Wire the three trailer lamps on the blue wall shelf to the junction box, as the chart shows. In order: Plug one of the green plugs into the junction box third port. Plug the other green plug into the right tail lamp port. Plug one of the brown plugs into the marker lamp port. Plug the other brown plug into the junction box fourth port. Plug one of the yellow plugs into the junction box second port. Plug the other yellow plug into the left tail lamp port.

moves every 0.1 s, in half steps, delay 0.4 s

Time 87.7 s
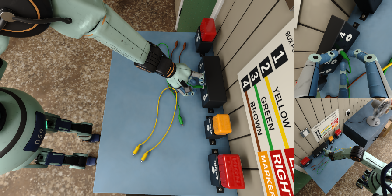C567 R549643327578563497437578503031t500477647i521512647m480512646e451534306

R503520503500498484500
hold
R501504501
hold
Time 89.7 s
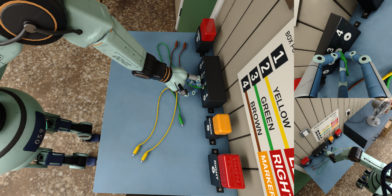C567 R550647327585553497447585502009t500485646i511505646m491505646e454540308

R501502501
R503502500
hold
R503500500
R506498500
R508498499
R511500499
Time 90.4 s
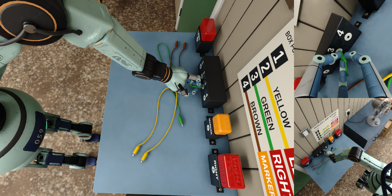C567 R550647327585553498447585501008t500486646i510506646m491505646e454540308

R516500500
R518500500
R520502499
R520502499
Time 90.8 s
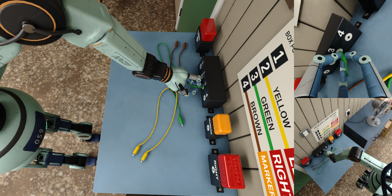C567 R550646327585553498447585501007t500487646i510506646m491506646e454540308

R518502497
R515500498
hold
R514502499
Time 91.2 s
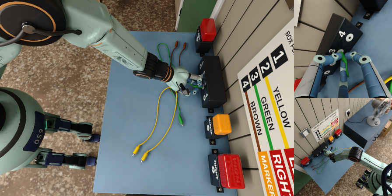C567 R552646327585553498447585501007t500488645i510507646m492507646e454540307

R510502498
R504502498
R500502500
R499502499
R499502499
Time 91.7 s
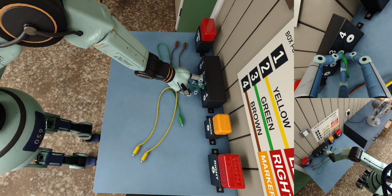C567 R552646327585553498447585501007t500489644i510508646m491508646e454541307

hold
hold
R500502500t500519489i475484480m525484480
R503502500t500507495i488492491m511492491
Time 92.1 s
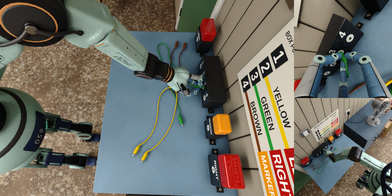C567 R552646327585553498447585501007t500488645i510507646m491507646e454540307

Rt500494500i504501499m495502499
R500498500t500489502i510505501m488506501
R484484500t500489502i512506501m487506501
R467472501500502500500t500496501i506503501m492504501
R464470498500510497500t500501500i501500500m499501500
R471474493498518496500t500503500i498499500m502499500
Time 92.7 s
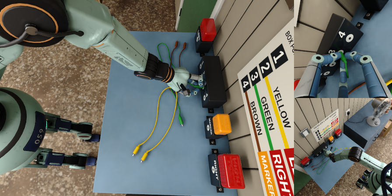C567 R552646327585553498447585501013t500484645i512507645m489507645e454541307

R474482487498530493500
R475490483497538492500m502499500
R476496482494546492500
R478500480494548492500
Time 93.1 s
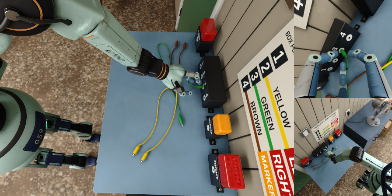C567 R546641326585552494448585504029t500478647i520511646m480512646e451535308

R479504481493550493500
R482506481494550495500
R483506483498550496500
R486506482501550499500
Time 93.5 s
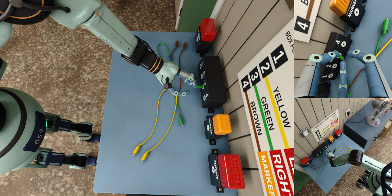C567 R541638322583547469456588515026t500479647i518511646m482511646e449535314

R489508482503550500500
R489510482507548501500
R490510481510548504500
R492508479512546505500
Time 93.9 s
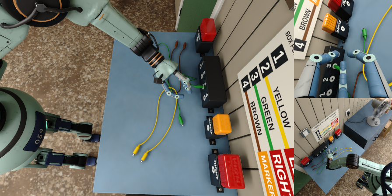C567 R536639317567543440467590527026t500479647i518511646m482511646e449543322

R493512481512542505500
R495512482513536503500
R496514483512528505500
R498512485507518504500
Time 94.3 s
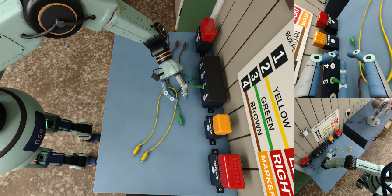C567 R533642313541548423478588543026t500479647i518511646m482511646e452553324

R499510489504510501500
hold
hold
hold
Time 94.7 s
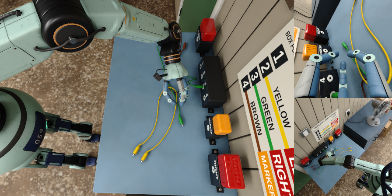C567 R531645309520556420487583555026t500479647i518511646m482511646e455562322

R504508477504500501500
R507516456510498504500
R506520451511498502500
R505520461509498502500
R503518476506498502500
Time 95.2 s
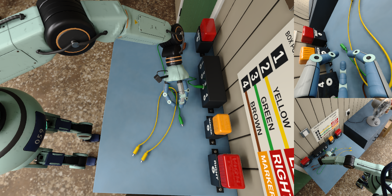C567 R531645308517557420488582556026t500479647i518511646m482511646e456564321

R502516489
R501512496
R501510499t500503500i497498500m502498500
R501508499t500503499i496499499m504498499
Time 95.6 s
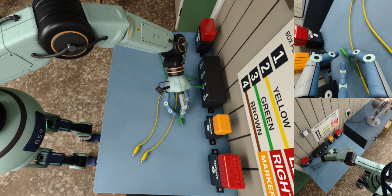C567 R532650299517563424486578561026t500479647i518511646m482511646e458560315

Rt500507497i492497497m508496497
R501506499t500508497i490496496m510495496
R500506500t500504499i495499498m505497498
R500504500t500504499i495498498m505497498
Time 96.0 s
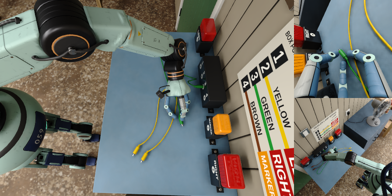C567 R533652298517564425485577562024t500480647i518509646m482510646e458561314

R500504500t500501500i498501500m501500500
R500506500
hold
R501506499
